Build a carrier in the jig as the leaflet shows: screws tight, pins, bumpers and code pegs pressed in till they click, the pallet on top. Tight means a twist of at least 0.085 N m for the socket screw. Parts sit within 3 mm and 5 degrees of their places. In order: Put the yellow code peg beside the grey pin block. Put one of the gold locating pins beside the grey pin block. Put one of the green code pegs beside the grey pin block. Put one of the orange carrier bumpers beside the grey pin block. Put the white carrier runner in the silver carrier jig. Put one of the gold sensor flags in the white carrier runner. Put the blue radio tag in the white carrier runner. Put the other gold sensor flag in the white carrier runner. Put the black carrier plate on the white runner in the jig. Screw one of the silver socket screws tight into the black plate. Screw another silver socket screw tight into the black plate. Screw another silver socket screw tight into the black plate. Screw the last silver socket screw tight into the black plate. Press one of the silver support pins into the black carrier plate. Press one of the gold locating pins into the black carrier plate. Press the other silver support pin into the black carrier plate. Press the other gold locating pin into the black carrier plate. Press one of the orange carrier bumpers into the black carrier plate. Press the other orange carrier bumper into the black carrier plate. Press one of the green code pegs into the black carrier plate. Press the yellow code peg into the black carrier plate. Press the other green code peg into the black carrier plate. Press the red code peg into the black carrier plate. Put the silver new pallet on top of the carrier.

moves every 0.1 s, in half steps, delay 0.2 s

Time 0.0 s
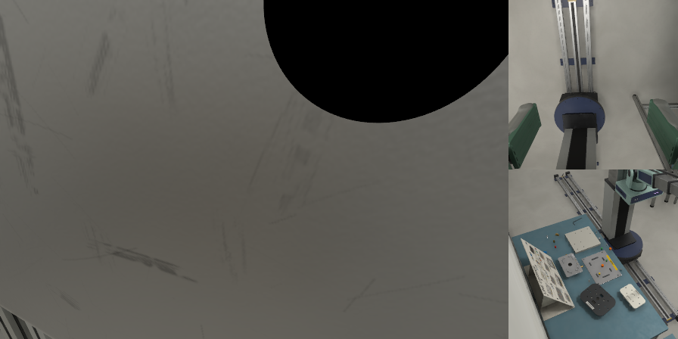C527 R427532292500600500514500599096e449484284

hold
B505500500
B517500500
B530500500
B534500500
B525500500
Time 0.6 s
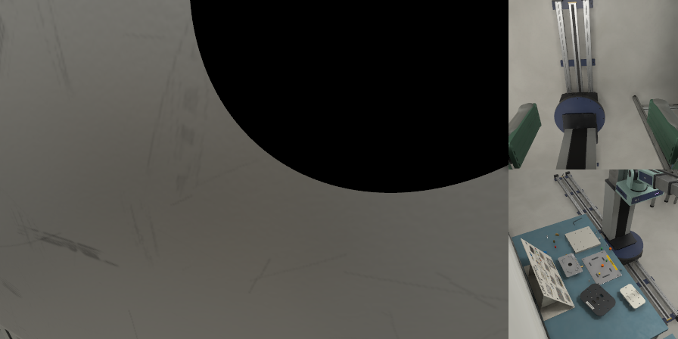C527 R423532293500600500514500599096e447484285

hold
hold
hold
hold
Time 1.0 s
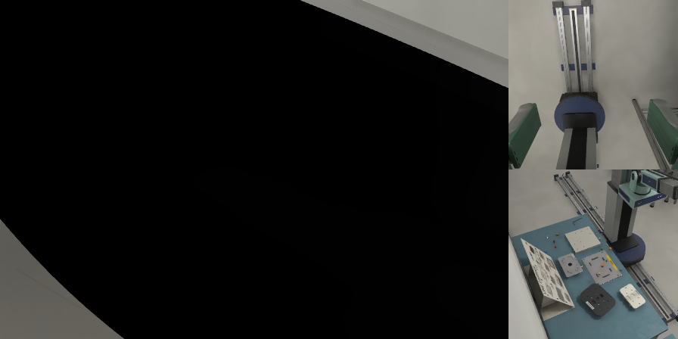C527 R414533294500600500514500599096e436484286

hold
hold
R508502518500516500500
R518506540500532500500
R530510569500556500500
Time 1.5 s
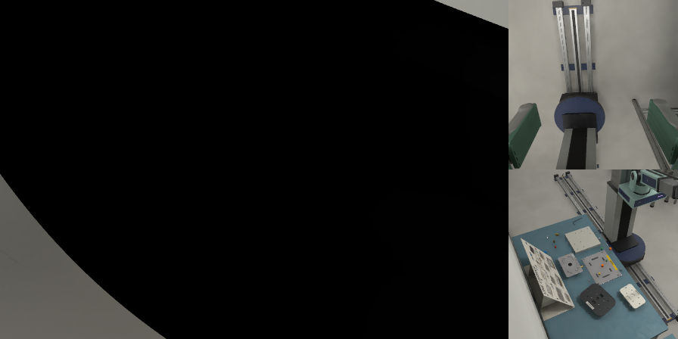C527 R415532294500600500514500599096e437484286

R539514588499572502500
R547516602501584503500
R550516609502590501500
R551516612502594501500
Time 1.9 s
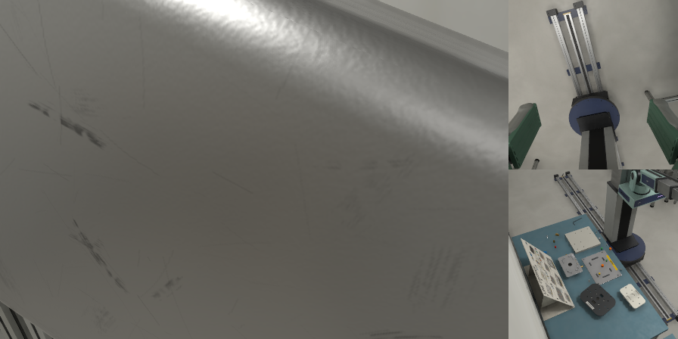C527 R419534303500600500539500592096e441485294

R551516612502594501500
R551516612502594501500
R551516612502594501500
R550516614503594499500
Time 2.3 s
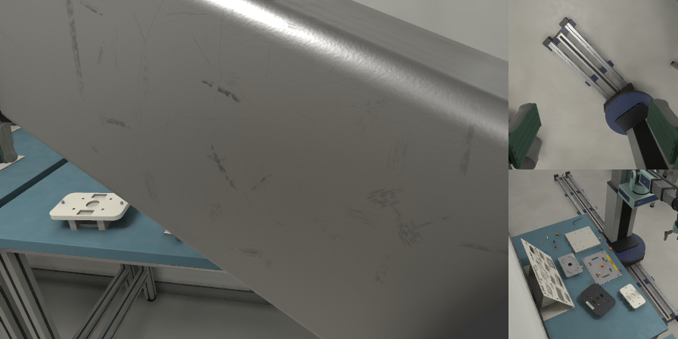C527 R427537322499600501581500559096e448488309

R552518615503594499500
R553518613503594499500
R551518612502594501500
R551516612502594501500
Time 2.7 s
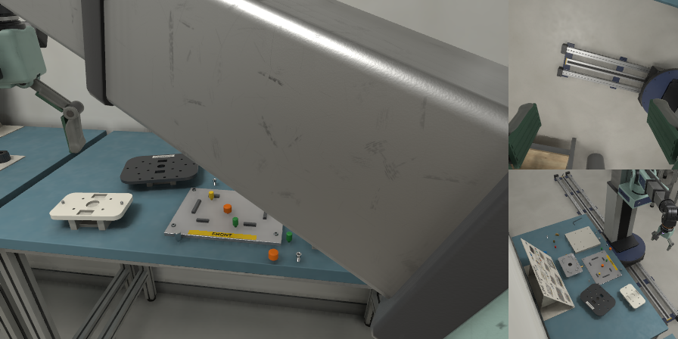C527 R434539338500600502599500516096e455490325

R551516612503594499500
R553516613501594498500
R551518612501594498500
R551518612501594498500
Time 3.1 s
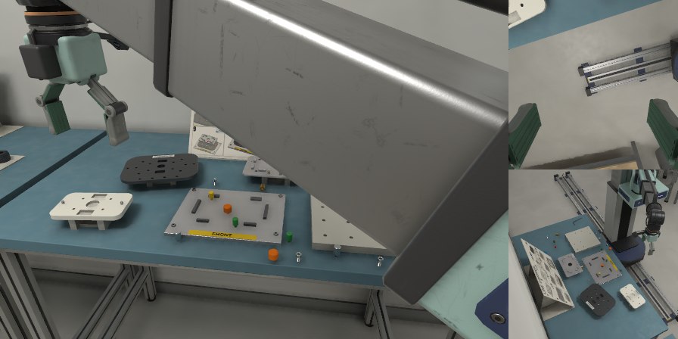C527 R444542359501600502590500456096e461492342

R551516612503594499500
R550516609503592499500
R548514604501586498500
R539514588501572498500
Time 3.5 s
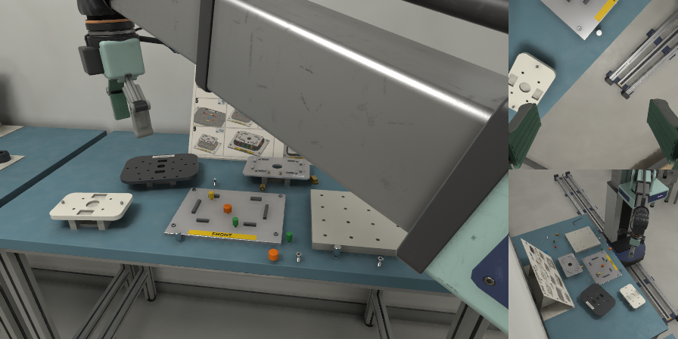C527 R453545378503600501553500415096e467495359

R531510567501556498500
R518506540503534499500
hold
R502500505500506500500
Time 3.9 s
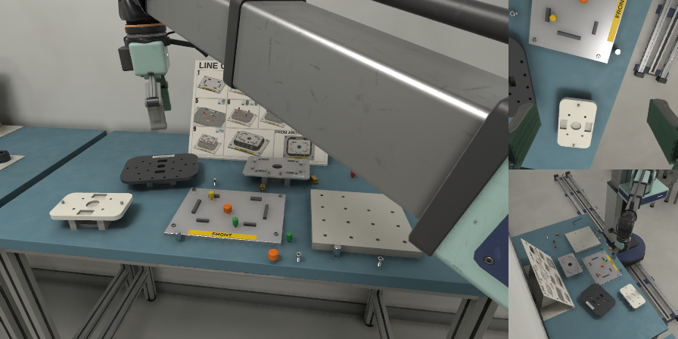C527 R459547393504600500515499401096e472496375

hold
hold
hold
R510512513502498501489
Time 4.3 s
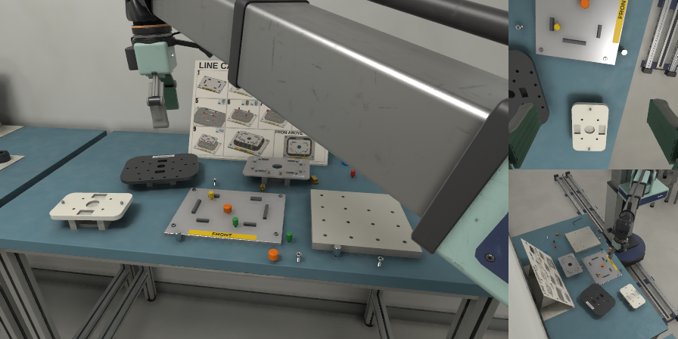C527 R461548396504600500504500400096e473497377

R520526525501498503472
R531550539
R537572546498500504460
R540594549
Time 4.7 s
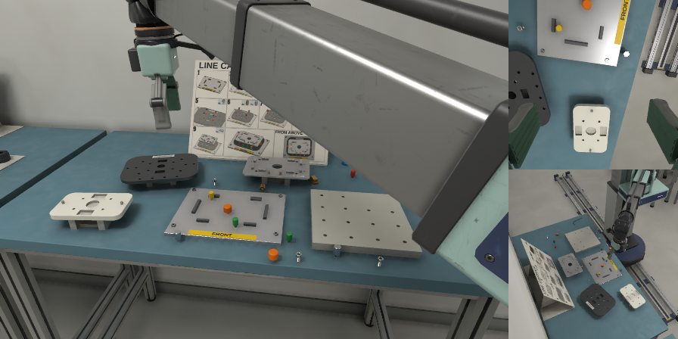C527 R462549398504600500504500400092e474498378

R540608549500500504488
R537616546
R535620541501500503490
R530616536
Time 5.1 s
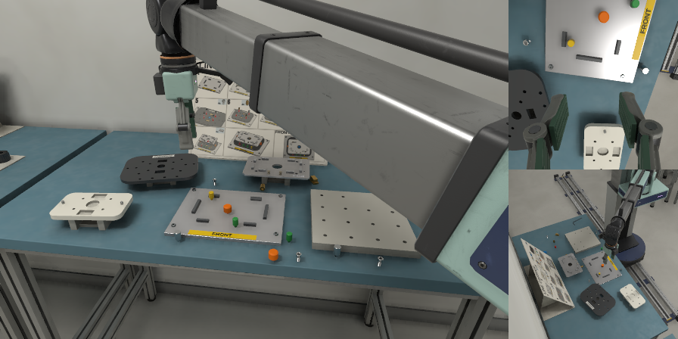C527 R468563406502600500504500400041e481510385

R526608530499500502496
R521588524
R515566517
R507538509
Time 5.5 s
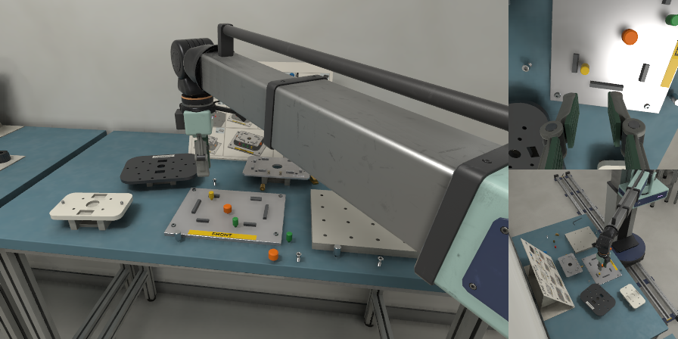C527 R474583412501600500505500400027e486527391

hold
R502506501
hold
hold
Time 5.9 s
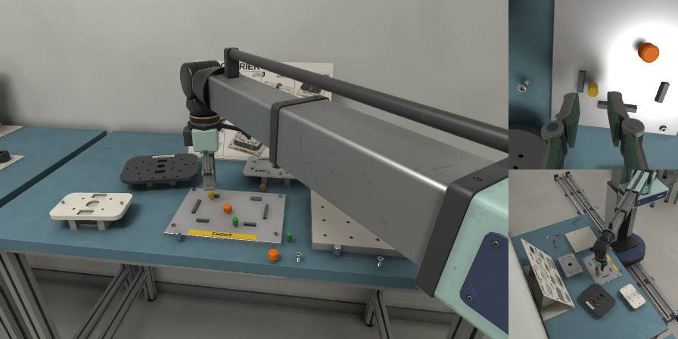C527 R475591414500600499505499400027e488535393

hold
R500490500502502501500
R500484500
R500492500
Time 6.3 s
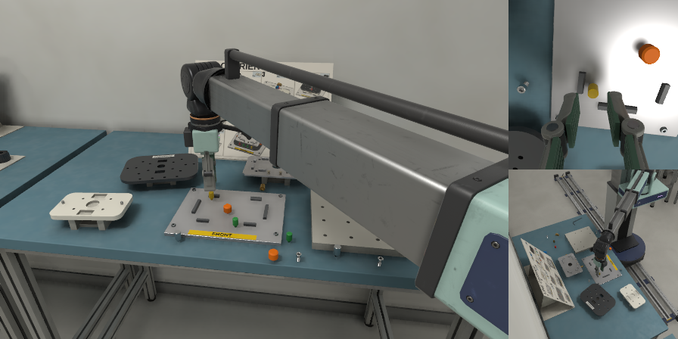C527 R476591414500600500505500400027e488535393

R500508500500500500500
R499516502
hold
hold
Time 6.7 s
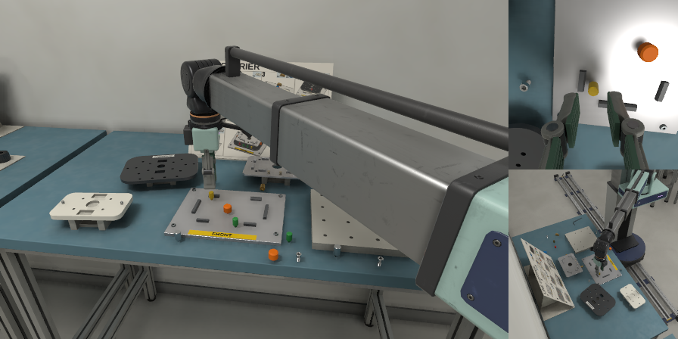C527 R476590414500600500504500400027e488534392

hold
R501512498
R501526498
R501536498
R500536500
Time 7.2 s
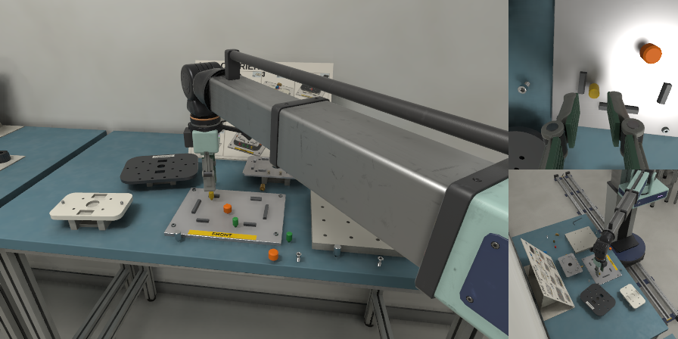C527 R476592414500600500504500400027e488536393

R500526500
hold
hold
hold
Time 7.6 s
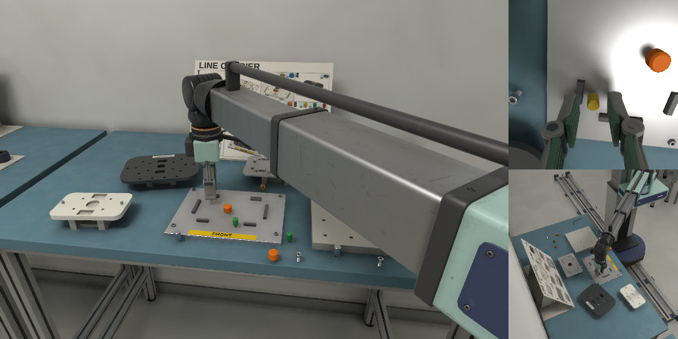C527 R476598414500600500504500400027e488541392

R500500500500500500473
hold
hold
hold
hold
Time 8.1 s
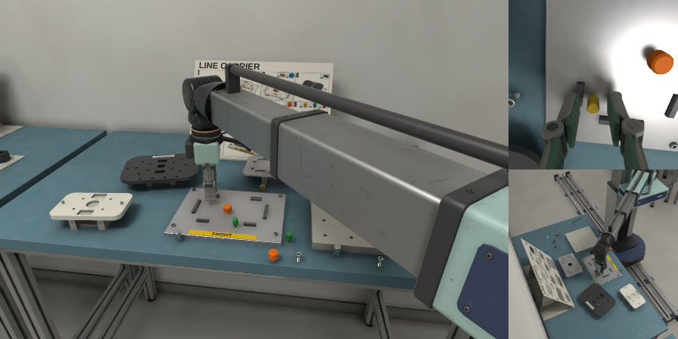C527 R476598414500600500504500400022e488541392

hold
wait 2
R503484499
R510468498
R533458494
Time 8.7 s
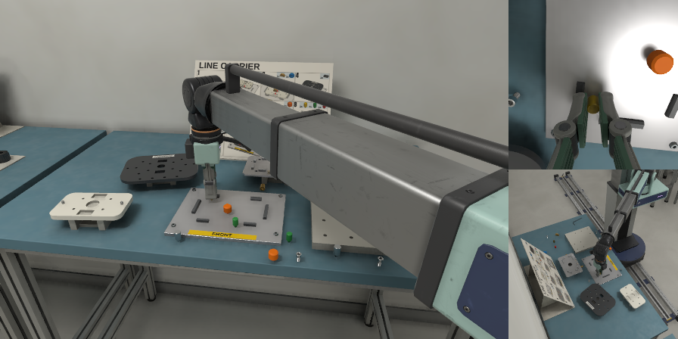C527 R476598414500600500504500400011e488541392

R561460488
R591470484
R611480479
R623490475
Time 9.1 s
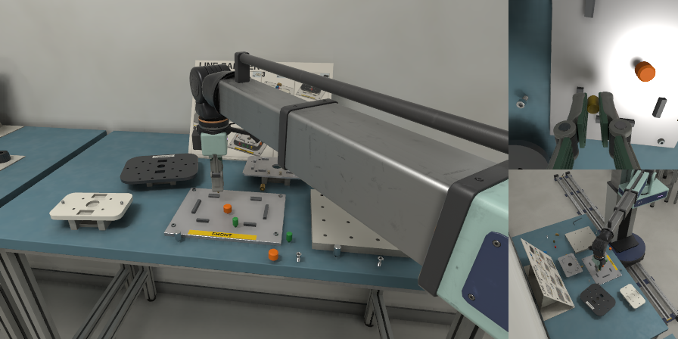C527 R482592413500600500504500400011e492536391

R627496475
R629498476
R629500476
R629502476
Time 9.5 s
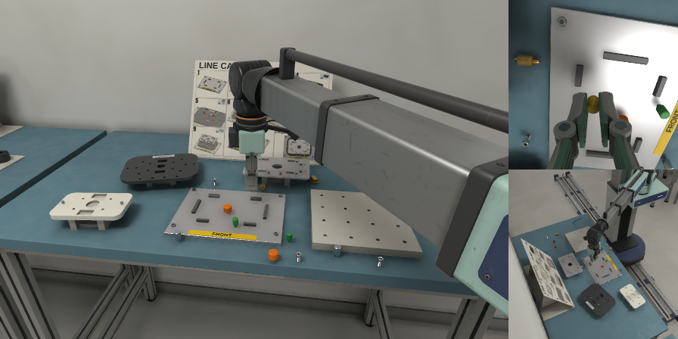C527 R502590409499600500504500400011e510534387

R629502476
R622504477
R611506479
R587512484
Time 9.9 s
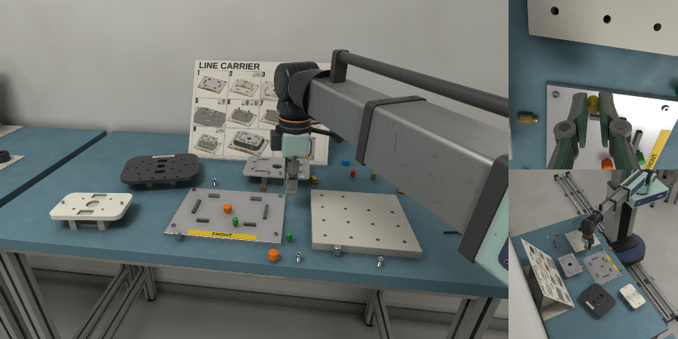C527 R524590405499600500504500400011e530534382

R564516487
R537512494
hold
hold
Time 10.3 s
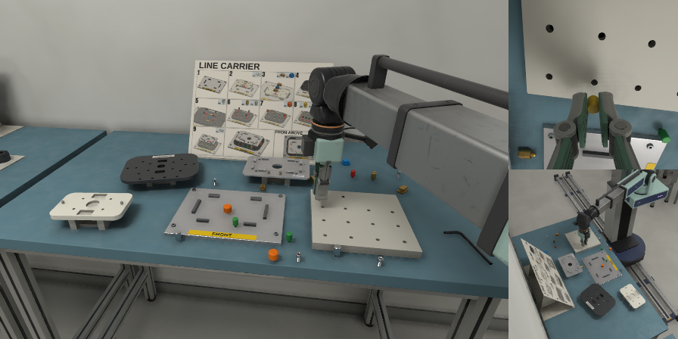C527 R537592403500600500504500400011e544536378

R500500500
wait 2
R500510500
R500520500
R500524500
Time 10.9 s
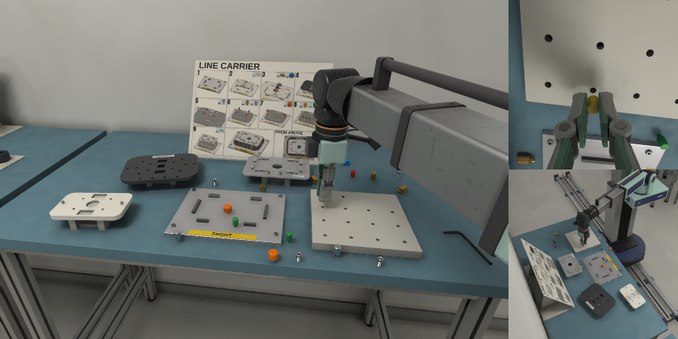C527 R539593402500600500504500400011e545536378

R500520500
R500518500
R500516500
R500512500
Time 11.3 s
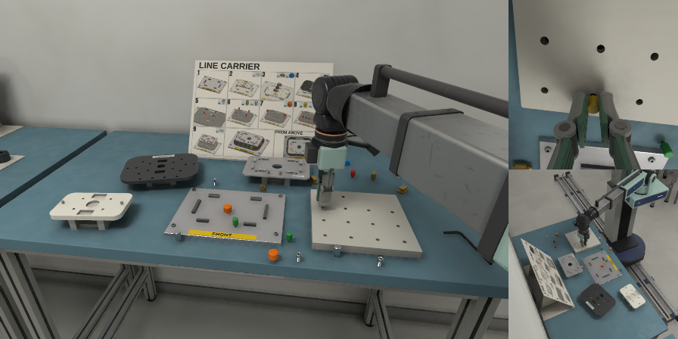C527 R539596402500600500504500400011e545539378

hold
hold
R500502500500500500514
R500502500500500500511
hold
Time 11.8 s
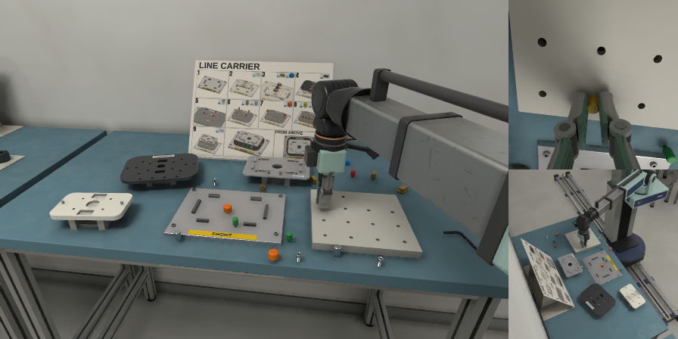C527 R539598402500600500504500400011e545541378

hold
hold
R500500500
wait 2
R497486501
R494474504500498500500
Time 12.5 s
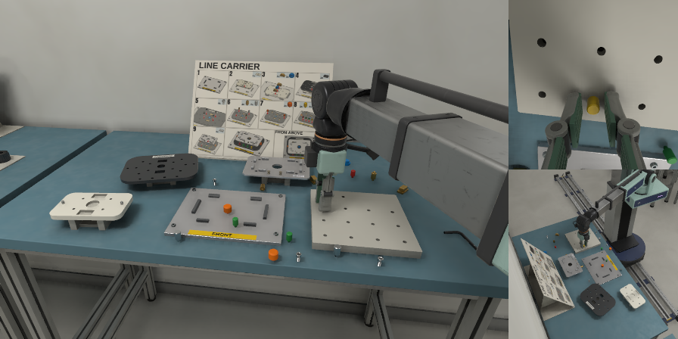C527 R539598402500600500504500400022e545541378

R484468513500484500500
R471474523500468500504
R455480535500448500500
R443486544500434500500
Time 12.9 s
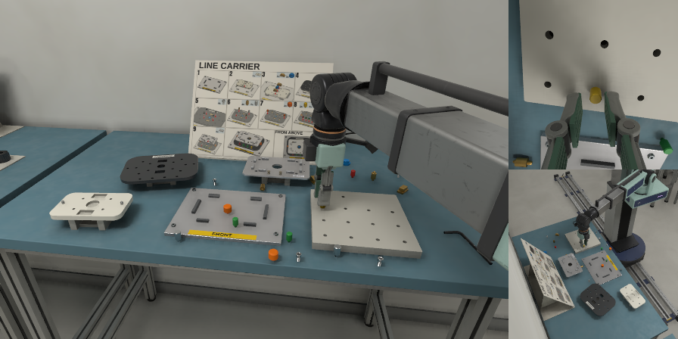C527 R538594403500600500508500400022e545538378

R434492549500422500500
R431496552500418500505
R430498553500416500500
R430500553500416500500
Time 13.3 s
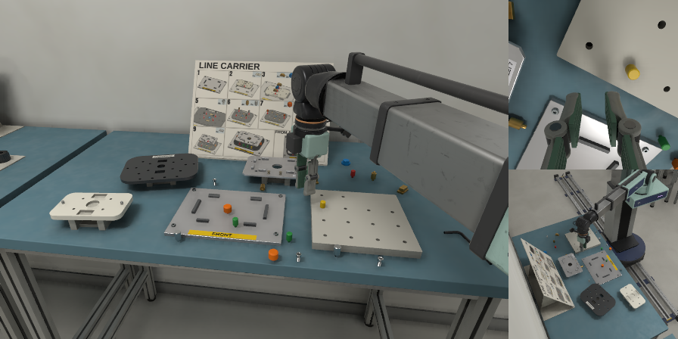C527 R530592409500600500539500408023e537536385

R430502553500414500500
R431504552500416500500
R434508549500420500500
R442512545500428500503
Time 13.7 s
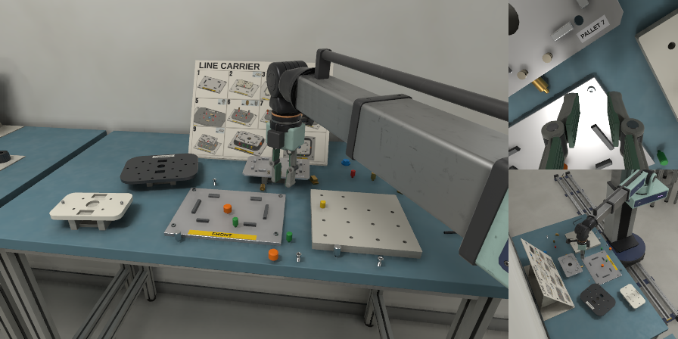C527 R517592419500600500582500442027e526535394

R454516533500440500500
R469518524500456500500
R484514513500474500495
hold
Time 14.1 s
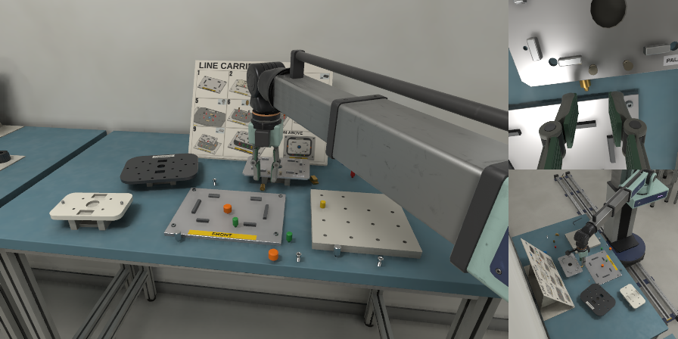C527 R507594426500600500598500479030e517537402

hold
hold
hold
hold
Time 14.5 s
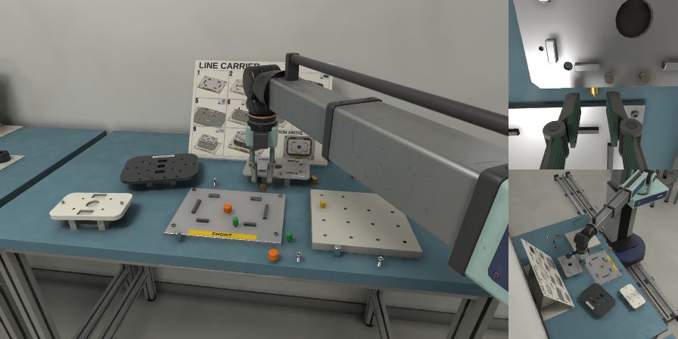C527 R506595427500600500599500487025e515538404

hold
R501514498499496502500
R503528499
R503540499500496500500
R502542501500498500500
R500530500
hold
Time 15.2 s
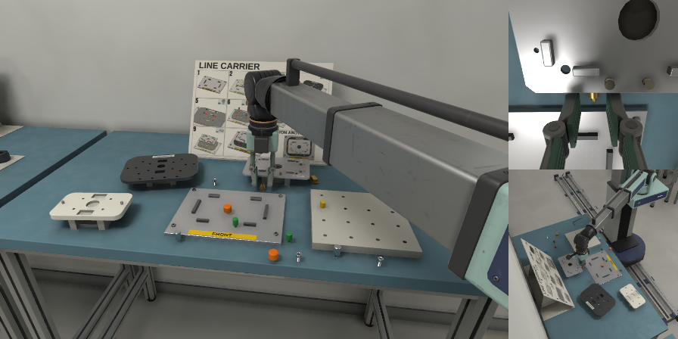C527 R506598427500600500599500489025e515542404

hold
hold
R500500500500500500475
hold
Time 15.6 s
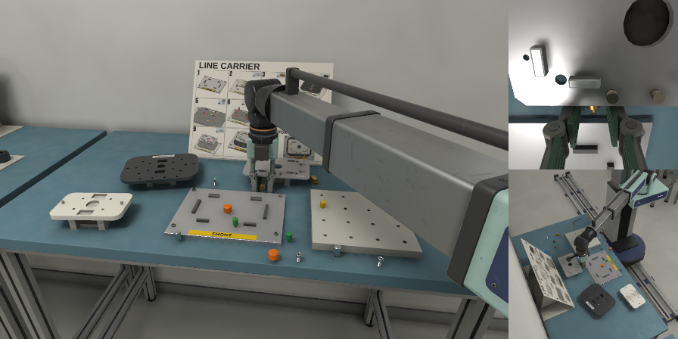C527 R506603427500600500599500489025e515545404

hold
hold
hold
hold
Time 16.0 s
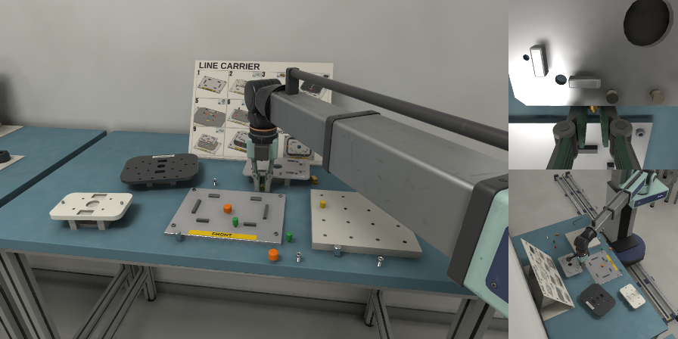C527 R506603427500600500599500489011e515545404

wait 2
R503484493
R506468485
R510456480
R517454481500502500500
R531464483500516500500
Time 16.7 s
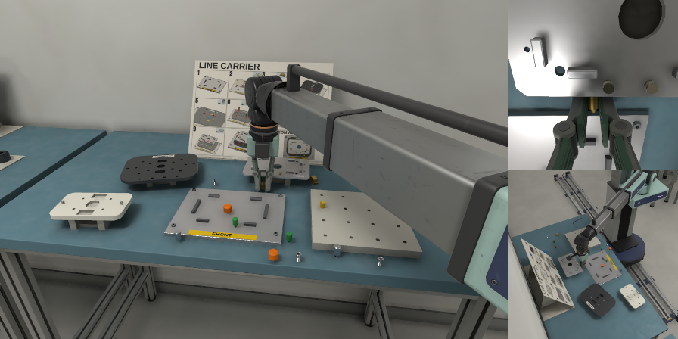C527 R507601426500600500599500489011e516543403

R549476481500534500500
R570486477500556500500
R585492472500572500500
R595496468500582500500
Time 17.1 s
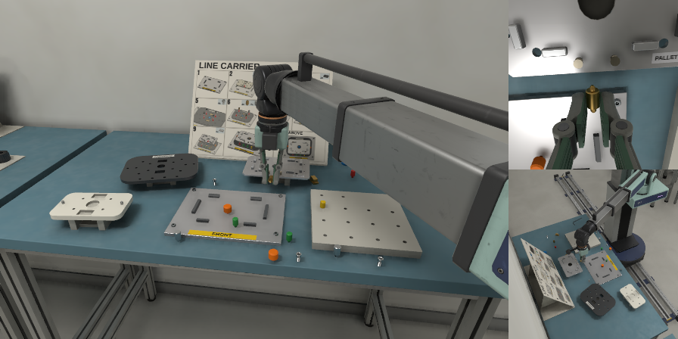C527 R512594423500600500598500478012e520538400

R601498466500586500500
R599502465500586500500
R595504468500582500500
R582510473499572497500
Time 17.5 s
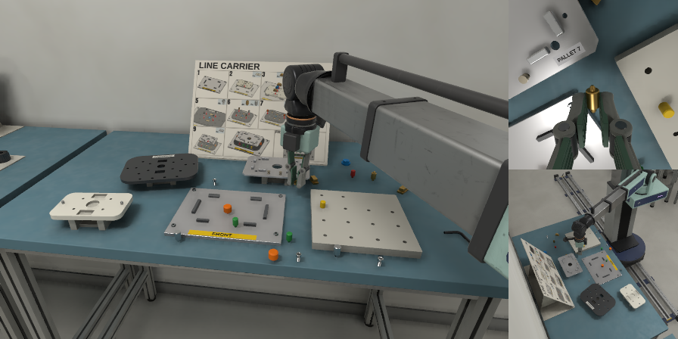C527 R528593418499600500577501437011e534537394

R565514479499558497500
R540522486498538499500
R520526493500522500500
R507522499
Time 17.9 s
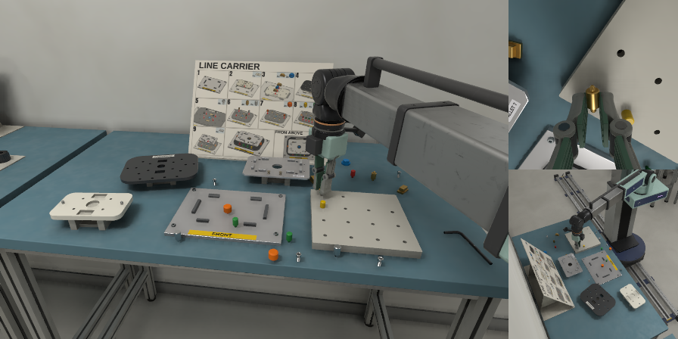C527 R541595413500600500546500411011e546538389

R503514499500502500515
R500504500500500500512
hold
hold
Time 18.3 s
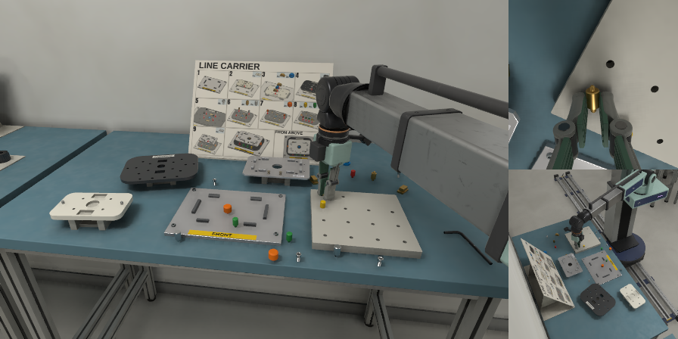C527 R543598413500600500541500409011e548541388

hold
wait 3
R500482500499500502500
R500466500497500507504
R502458501489502526500
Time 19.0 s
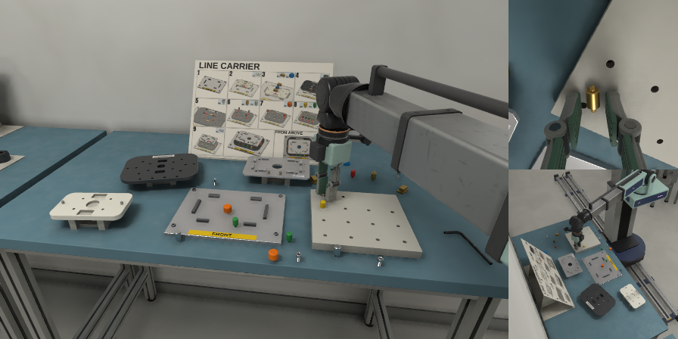C527 R543598413500600500541500409023e548541388

R504464502480504548503
R507472503473504565500
R513478505470504572505
R517484507469504574500
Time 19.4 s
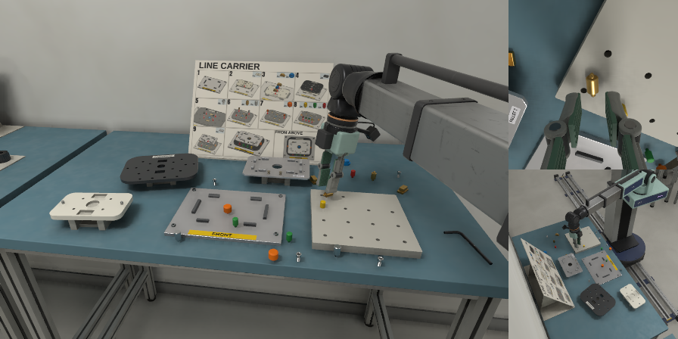C527 R543592413483598493539500408025e554537391

R518492508471504570500
R517498507476504559500
R513500505483502547500
R507500503490502528500
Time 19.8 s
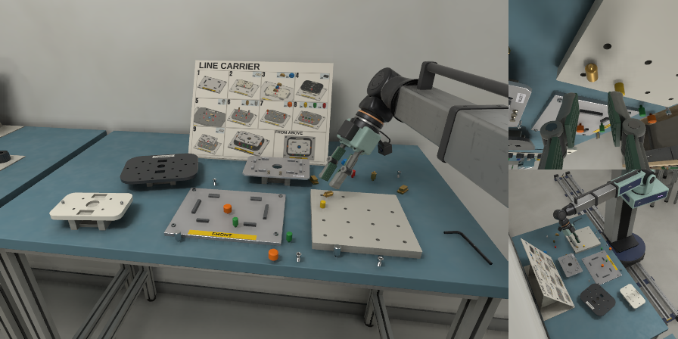C527 R546590414446581478537500407028e575542400

R504500502494500515500
hold
hold
hold
